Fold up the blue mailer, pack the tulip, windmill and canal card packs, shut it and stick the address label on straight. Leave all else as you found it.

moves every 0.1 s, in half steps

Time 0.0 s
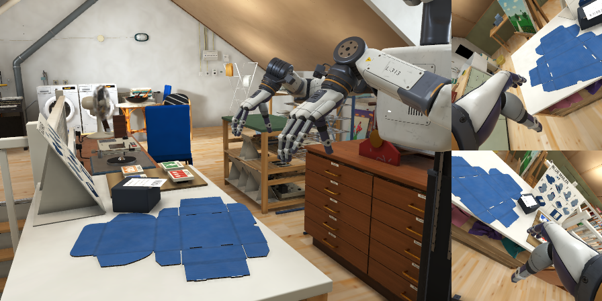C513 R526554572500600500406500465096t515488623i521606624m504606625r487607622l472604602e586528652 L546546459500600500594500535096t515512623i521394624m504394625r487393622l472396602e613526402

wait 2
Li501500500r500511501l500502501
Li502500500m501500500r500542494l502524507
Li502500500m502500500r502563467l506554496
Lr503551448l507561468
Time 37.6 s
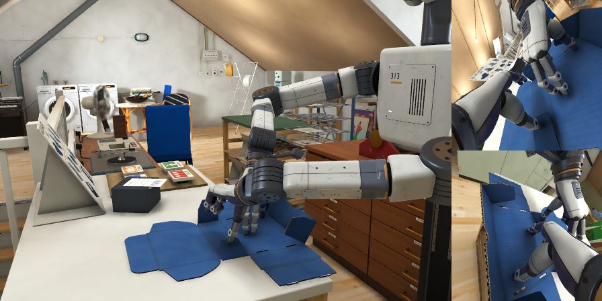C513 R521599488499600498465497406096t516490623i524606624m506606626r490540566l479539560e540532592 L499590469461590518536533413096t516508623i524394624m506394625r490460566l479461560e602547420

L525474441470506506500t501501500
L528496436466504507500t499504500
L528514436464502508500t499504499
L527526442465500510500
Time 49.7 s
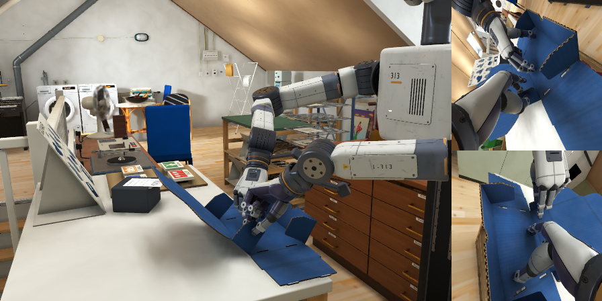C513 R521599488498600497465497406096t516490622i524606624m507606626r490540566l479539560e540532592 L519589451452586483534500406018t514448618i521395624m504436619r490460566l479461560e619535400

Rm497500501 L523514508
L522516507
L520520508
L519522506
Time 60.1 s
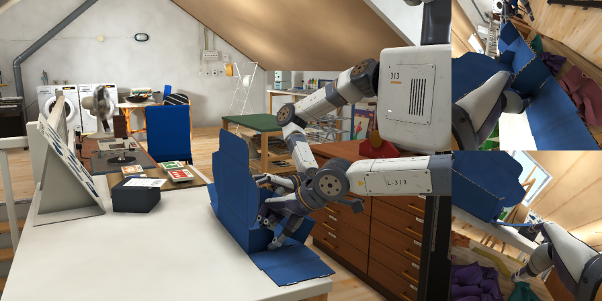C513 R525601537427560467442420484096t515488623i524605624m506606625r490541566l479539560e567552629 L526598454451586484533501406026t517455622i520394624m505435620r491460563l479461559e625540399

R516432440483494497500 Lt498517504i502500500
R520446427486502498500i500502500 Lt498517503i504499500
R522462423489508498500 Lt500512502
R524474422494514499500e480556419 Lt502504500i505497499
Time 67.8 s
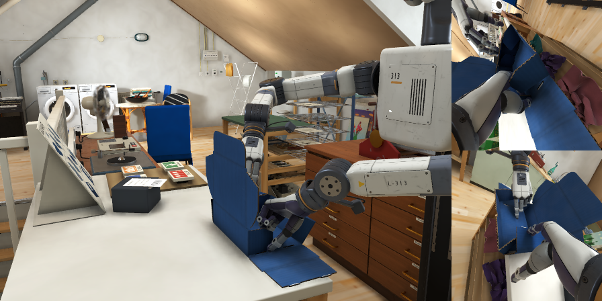C513 R521582511490599489477487404096t515488623i522605624m506606625r490541566l479539560e548525618 L527599454451586483533501406029t514455623i520389622m505435620r490459564l479461559e625540399

R518496502485554493500i502502499 Li501502501
R517500500479552495500i502501500
R516502499476552497500
R515506497473550500500
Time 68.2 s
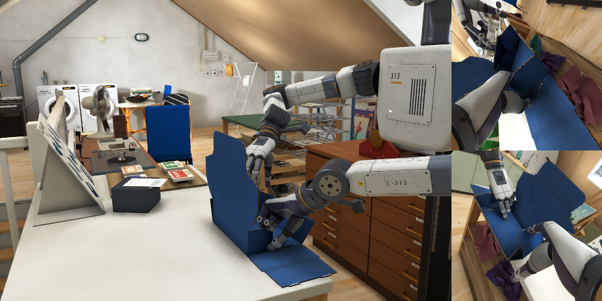C513 R525581511487597479444475421096t515488623i524606624m506606625r490541566l479539560e552532622 L527599454451586483533501406028t514456623i521390623m505435620r490459564l479461559e625540399

R515508494471548503500
R513512494469546507500
R510514490469544512500
R505518487471542518500
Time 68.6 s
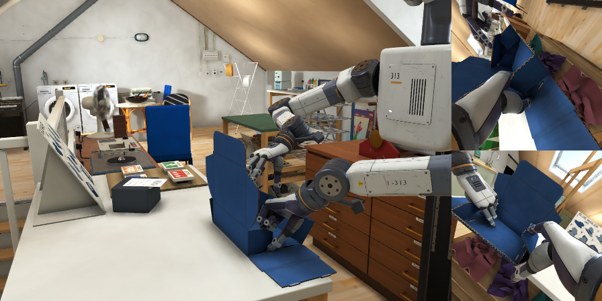C513 R528582509472590465425457449096t515488623i524607624m506606625r490541566l479539560e558546623 L527599454451586483533501406028t514456623i521390623m505435620r490459564l479461559e625540399

R499520481474538523500
R488516479484524516500e513552469
R476510480493508505500
R469504483
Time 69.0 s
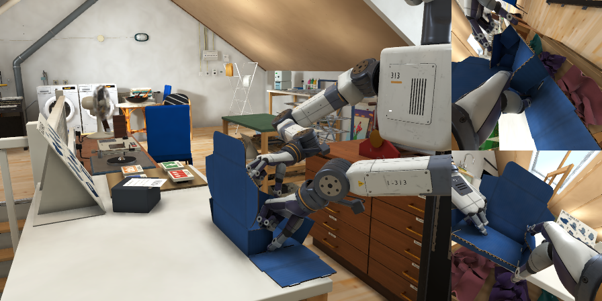C513 R526584506460583461424446464096t515488623i524607624m506606625r490541566l479539560e561557617 L527599454451586483533501406028t514455623i521390623m505435620r490459564l479461559e624540399

R470504485504498495500i500499500
R467502484504500495500
R465500485503500493500 Li500505502
R469500487503500493500 Li500508503
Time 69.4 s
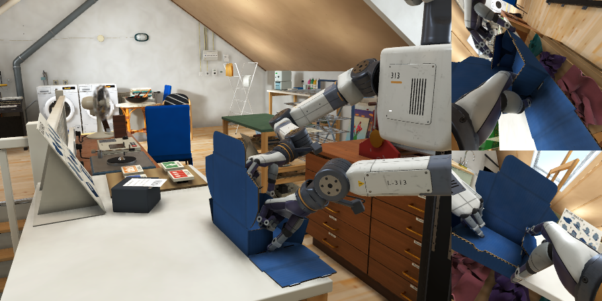C513 R520584503463585462422450463096t515487623i524602625m506606625r490541566l479539560e558556614 L527599454451586483533501406027t514455623i521392623m505435620r490459564l479461559e624540399

R476500490i500504499 Li500511504
R484502494t499501500i500505498 Li501511504
R490502497502500499500i500506498 Li502511503
Li503509503
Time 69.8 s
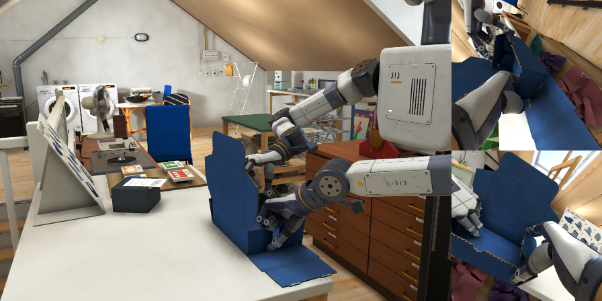C513 R518583502465586463421451462096t515486622i523605624m506606625r490541566l479539560e557555613 L526599454451586484533501406025t515456623i520399625m505435620r490459564l479461559e625540399

hold
hold
Rt499503501 Li501494498
R496504498 Li502491496
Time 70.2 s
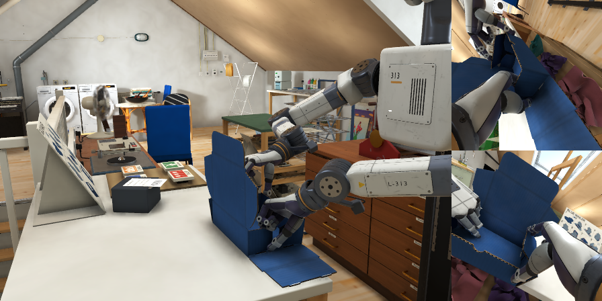C513 R518583502464586463421451462096t515487623i524608623m506606625r490541566l479539560e557555613 L526599454451586484533502406025t515456623i520397625m505435620r490459564l479461559e625540399

Rt500503501i501499500 L499526496
R495506496 Li503492497
Li504492497
Ri500498501
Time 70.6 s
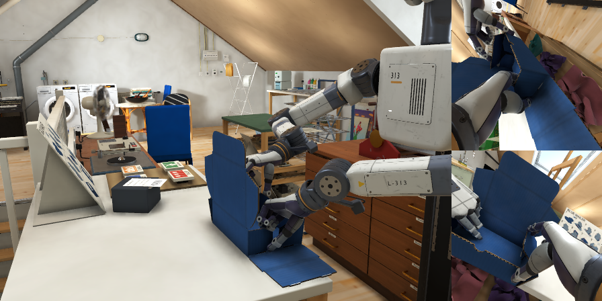C513 R518584502464586463421451462096t515488623i524608623m506606625r490541566l479539560e557555613 L527599454451586483534501406029t514455623i523389622m505435620r490459564l479461559e625540399

hold
hold
R495504496502498499500i500498501
R495508489508492490500t501503500
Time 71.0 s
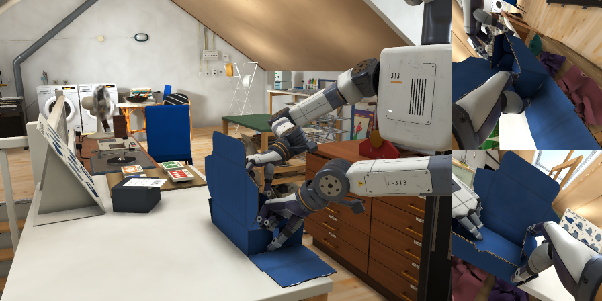C513 R518584502465587464421452461096t515488623i524607624m506606625r490541566l479539560e557555613 L527599454451585483534501406029t514455623i524387621m505435620r490459564l479461559e625540399

R495512482513484481500i499498501
R494514477518480477500t501502500
R494514475520482476500e464460474
R494514475523486474500t501503501e462460463
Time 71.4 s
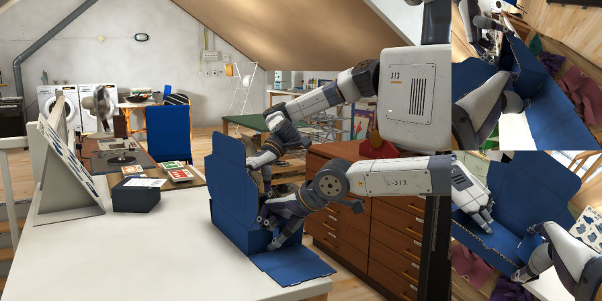C513 R518586498483594472421470447096t515489623i523605625m506607625r490541566l479539560e551549609 L526599454451585483534501406029t514455623i524387621m505435620r490459564l479461559e624540399

R496512476525488473500e463460458
R492500486528486470500i500501500
R489488495532484465500
R487480502531480468500t500502500
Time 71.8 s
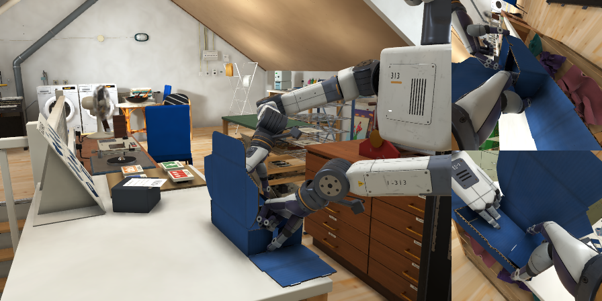C513 R518585497505599491423498436096t516491623i523604625m506607625r490541566l479539560e544540601 L526599454451585483534501406029t514455623i524387621m505435620r490459564l479461559e624540399

R486484505529474475500
R487492509521464488500m500498500
R485500513513454498500t499497500
R484506516506448505500t499496500m500498501
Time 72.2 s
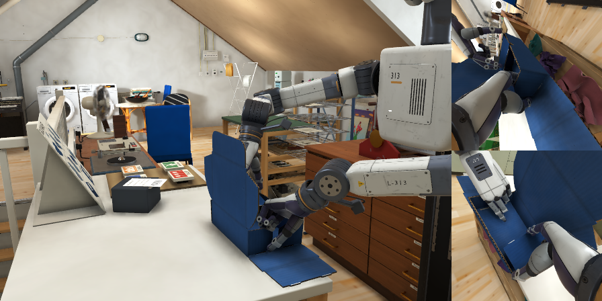C513 R516583499511599506443511418096t516490623i523604625m506607625r490541566l479539560e541533597 L526599454451585483534501406029t514455623i524387621m505435620r490459564l479461559e624540399

R481506515503448508500
R480508514498450511500
R479510512493450515500
R482514513490452517500
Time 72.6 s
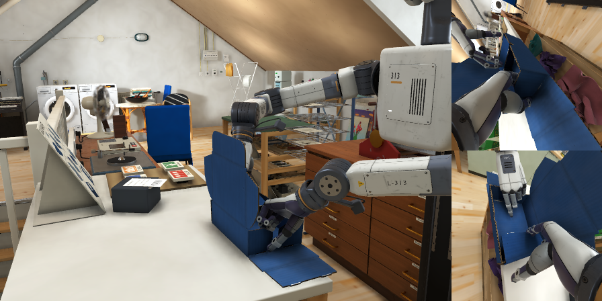C513 R513584502500600506474505404096t515488623i523604625m506606626r490541566l479539560e542533600 L526599454451585483534501406029t514455623i524387621m505435620r490459564l479461559e624540399

R481514511488452518500
R478514511485452518500m501499500
R479514508484452516500
R477516506481454515500
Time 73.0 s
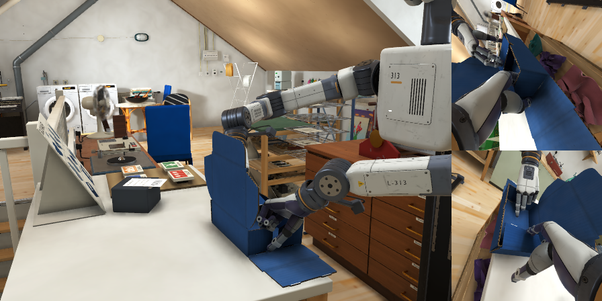C513 R509586504488599493507494400096t515488623i523604625m507606626r490541566l479539560e544536604 L526599454451585483534501406029t514455623i524387621m505435620r490459564l479461559e624540399

R478516503479454512500
R475516503476454512500m500500499e508528497
R477516502478456511500i501501500m500501500
R483512500486472508500i501501500
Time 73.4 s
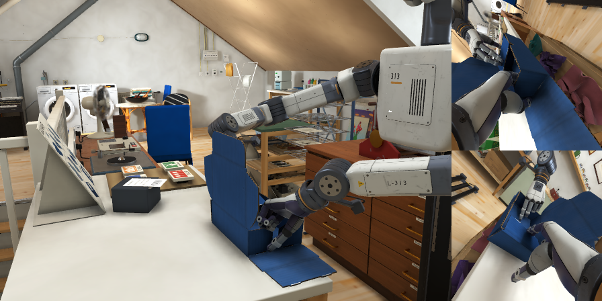C513 R505588504485595474536481409096t515488623i523607624m507606625r490541566l479539560e546542604 L526599454451585483534501406029t514455623i524387621m505435620r490459564l479461559e625540399

hold
R496504498
Ri501500500
hold
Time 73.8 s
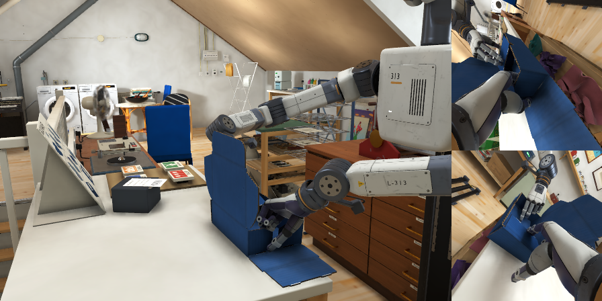C513 R505588504485595472538480410096t515488623i523606624m507607626r490541566l479539560e546543603 L526599454451585483534501406029t514455623i524387621m505435620r490459564l479461559e624540399

hold
Rt502510502i501500500
R496504498500498500500t504523502
Rt505536502
Rt504535500
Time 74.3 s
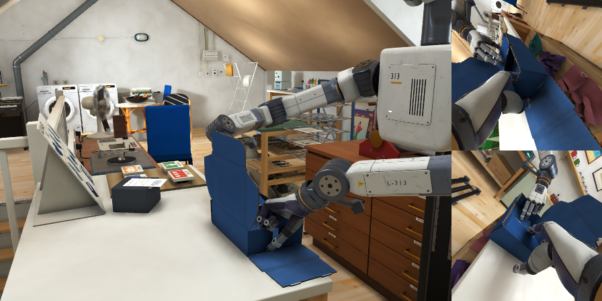C513 R505588504485595472539480410082t519510626i524606624m507607626r490541566l479539560e546543603 L526599454451585483534501406029t514455623i524387621m505435620r490459564l479461559e624540399

Rt502527499
hold
hold
hold
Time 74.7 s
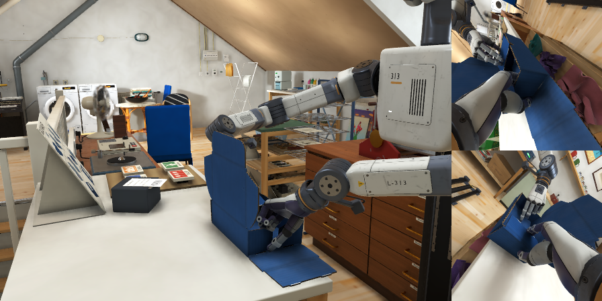C513 R505588504485595472539480410055t521536625i524606624m507607626r490541566l479539560e546543603 L526599454451585483534501406029t514455623i524387621m505435620r490459564l479461559e624540399

hold
R508514504503496500500
R519524509503492500500
R528530512500492500500
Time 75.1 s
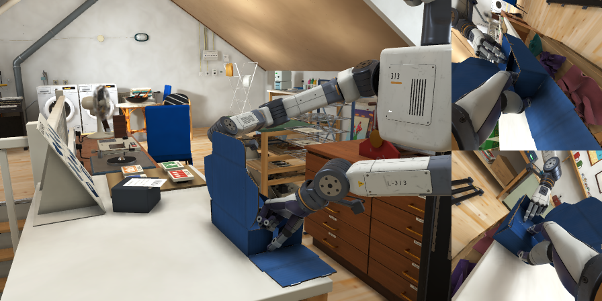C513 R508591505486595472542481411055t521537625i523606624m507607626r490541566l479539560e547544604 L526599454451585483534501406029t514455623i524387621m505435620r490459564l479461559e624540399

R528526512499494498500
R517518507
hold
hold
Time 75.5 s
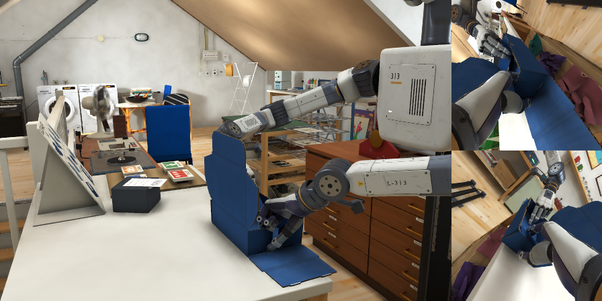C513 R512593506486595471543480412055t521537625i523607624m507607626r490541566l479539560e549545607 L526599454451585483534501406029t514455623i524387621m505435620r490459564l479461559e624540399

hold
R497504500500500500500i498500500m497487500
Ri498499500m497482501
Rm497483501
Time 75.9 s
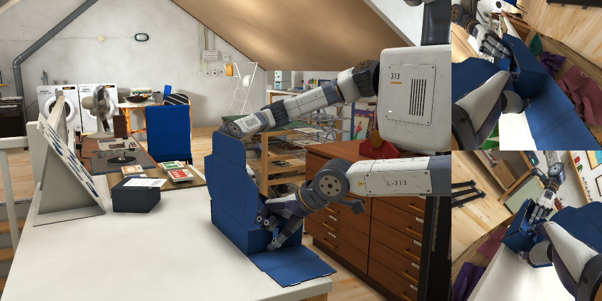C513 R512593506486595471543479412050t521537625i522606624m504597626r490541566l479539560e549546607 L526599454451585483534501406029t514455623i524387621m505435620r490459564l479461559e624540399

Rm499482499
Rm499482499
Rm500482498
R493504500m500483497
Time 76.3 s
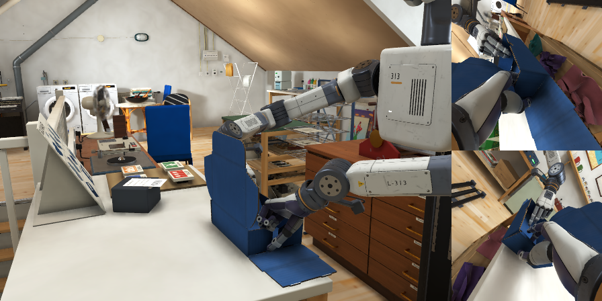C513 R512593506486595471543479412043t521537625i521606624m503583626r490541566l479539560e549546607 L526599454451585483533501406029t514455623i524387621m505435620r490459564l479461559e624540399

Rm501483496
Rm501483495
Rm502484495
Rm502484494
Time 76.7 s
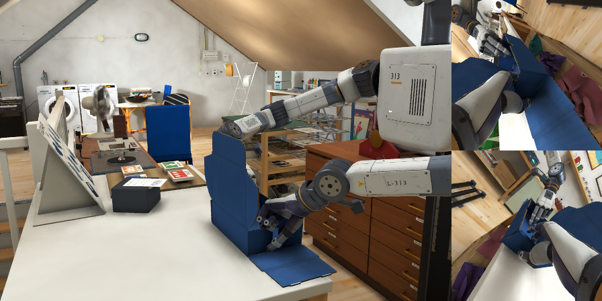C513 R512593506486595471543480412037t521537625i521606624m504572623r490541566l479539560e549546607 L526599454451585483533501406029t514455623i524387621m505435620r490459564l479461559e624540399

Rm502484494
Rm501485493
R494504502502502503500m500485493
R497508502506504515500t500501500m499485493
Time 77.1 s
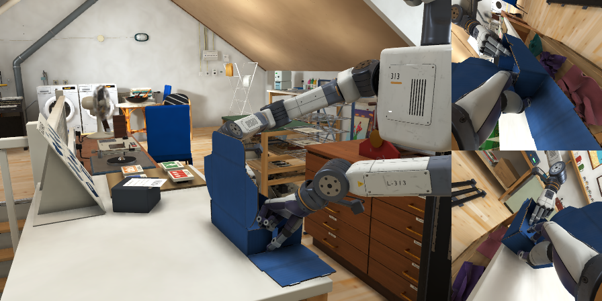C513 R512594506485595472543481412035t521536625i521606624m505566621r490541566l479539560e549546607 L526599454451585483533501406029t514455622i524387621m505435620r490459564l479461559e624540399

R498512501511508526500t499505498
R500514503513510532500t498509496
R497516502511508529500t498510496
R495514503t497513495e500488510
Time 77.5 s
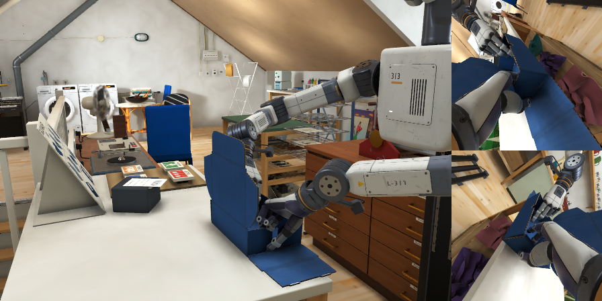C513 R512594505466592479542495409035t519536624i521606624m503565619r490541566l479539560e549543610 L526599454451585483533501406029t514455622i524387621m505435620r490459564l479461559e624540399

Rt497517493
hold
hold
Rt495502501i500496502m501491502
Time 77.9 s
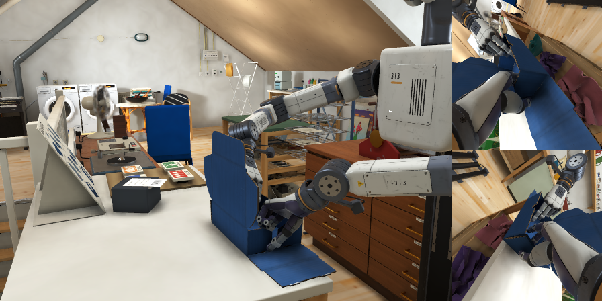C513 R512594506464591479542496409034t518537624i521606624m503566620r490541566l479539560e549542610 L526599454451585483533501406029t514455622i524387621m505435620r490459564l479461559e624540399

Rt494505500i500491502m502488496
Rt494508499i500482504m502488496
Rt496512496i502481503m501488495
Rt497515494i503481501m501488496
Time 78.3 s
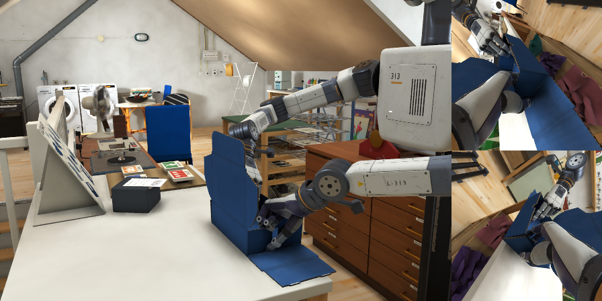C513 R512594506464591480541496409025t514536625i523586628m503566621r490541566l479539560e549542610 L526599454451585483533501406029t514455622i524387621m505435620r490459564l479461559e624540399

Rt497513495i501481500m501488497
Rt497512495i499482498
Ri498482497
Rt496512495i498482496m501488497
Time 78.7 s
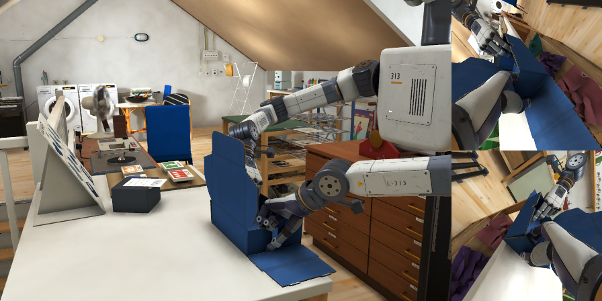C513 R513594506464591479541496409017t513536624i523570627m503566622r490541566l479539560e549542610 L526599454451585483533501406029t514455622i524387621m505435620r490459564l479461559e624540399

R491510504503502500500t497514494i499483495
R491510504t497516493i499483495
hold
R492510506
R491508504504500495500t504514495i500488496m503499501r500500498l500500499
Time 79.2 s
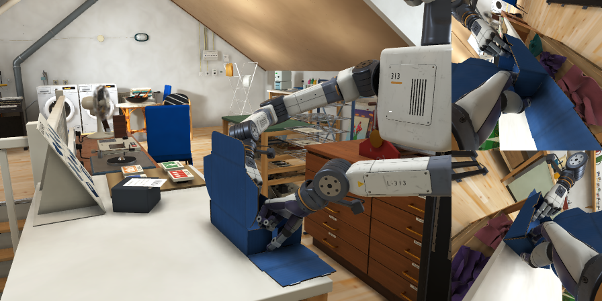C513 R512594505464591480541496409016t512535624i523568627m503565622r490541566l479539560e549542610 L526599454451585483533501406029t514454622i524387621m505435620r490459564l479461559e624540399

R490506502505500487500t506529487i499480493m502492498r500500497l500500497
R490506500504498485500t508540478i497473490m501485495l501500497
R493506500m500484494r500500497
R494506502498498494500i496473490r500500497l501501497
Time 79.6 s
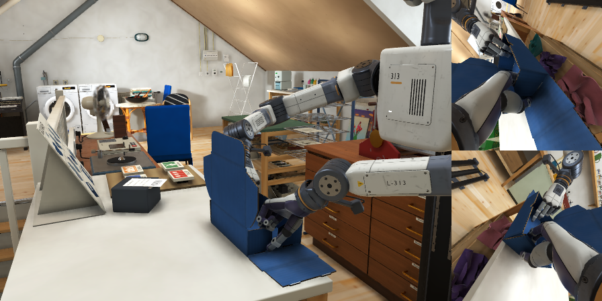C513 R512595506470594481541494409011t514538623i523565626m505563622r490540563l479539557e548542608 L526599454451585483533501406029t514455623i524387621m505435620r490459564l479461559e624540399

R494504502491496494500t505537479i497477490
R496500498485494493500t505534480i498482492m500489495r500500497l500500498
Rl500500498
hold
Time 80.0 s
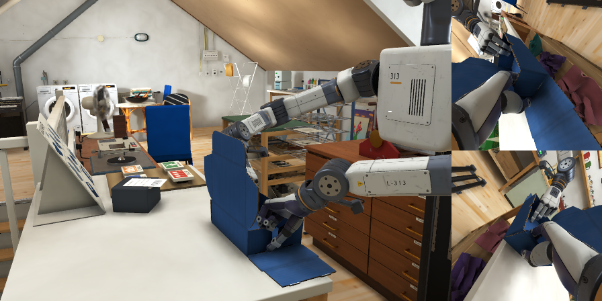C513 R511595506474593474543487411003t515542622i524559625m506560622r490540560l479539555e549544609 L526599454451585483533501406029t514455623i524387621m505435620r490459564l479461559e624540399

Rt504533481i496482493m499488495r500501497l500501498
hold
R498502494502500499500
R497510492510502503500i498482492m499487494r500501498l500501499
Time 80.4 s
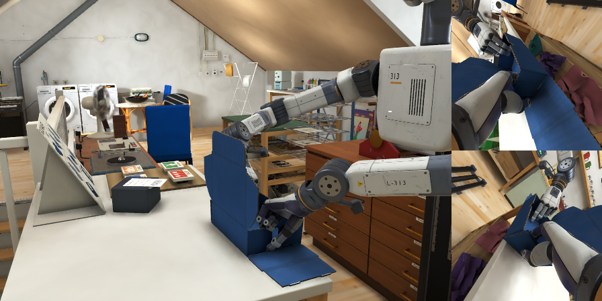C513 R511595506474593475543488411003t515542622i522560625m506561622r490541557l479540552e549544609 L526599454451585483533501406029t514455623i524387621m505435620r490459564l479461559e624540399

R499516491516506506500
R499524491521508509500
R497530492520508508500
R495530493515506504500t506534480i497481492m499490496r499501500
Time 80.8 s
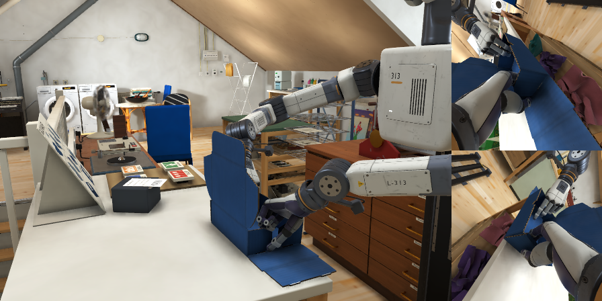C513 R511595506468593486539499408003t514541622i523559625m506559621r490542556l478541551e547541607 L526599454451585483534501406029t514455623i524387621m505435620r490459564l479461559e624540399

hold
hold
hold
R492532496504500499500t505527486i500486494m500493497
R494534495t502510496i500495498m500497499
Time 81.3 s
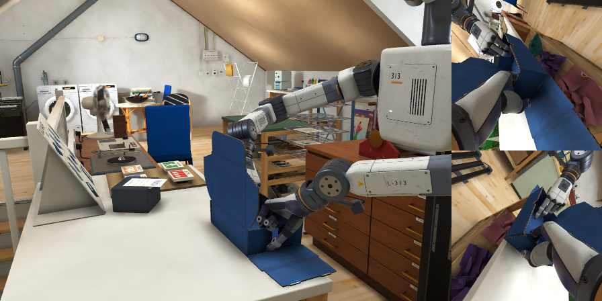C513 R512595506466593488538502408003t514541622i522559624m505559621r489543556l478541551e547541606 L526599454451585483534501406029t514455623i524387621m505435620r490459564l479461559e624540399

R494536495506500498500t500499500i500501500m500501500
R493536497506500498500t500498500i499504501m500504501
Rt500497500i499506501m500506501
Rt501487500i500511501m500512503r500499505l501499504
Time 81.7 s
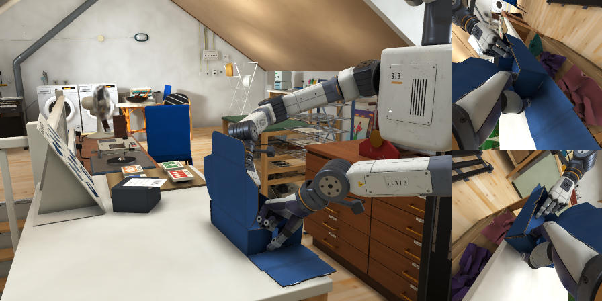C513 R511596505465593489538504408014t514535623i521563625m505564621r489543554l478541551e546541606 L526599454451585483534501406029t514455622i524387621m505435620r490459564l479461559e624540399

Rt501484500i502508500m501508503r501498511l500499503
Rt501486501m501504503r501498510l501498506
Rt501495501i502502500r501498511l501499504
Rt500501501m500500501r500499515l500500503
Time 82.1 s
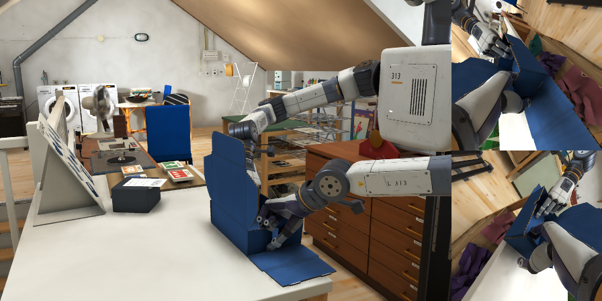C513 R512596505465593489538504408035t515520624i523570625m506570625r490541558l478539557e546541605 L526599454451585483534501406029t514455622i524386621m505435620r490459564l479461559e624540399

Rr500500515l501500502
R493518505503500493500t500489500i500513500m500513500r499501515 L499520496t502497499
R493494505499498491500t500476500i500525500m500525500r499502514l501500501 L499516496t500501500i500501500r500500501
R493460497495502489500t500468499i500533499m500533500r499502513l500500501e496482505 L499512496t500502500i501500500m500498500r500500501
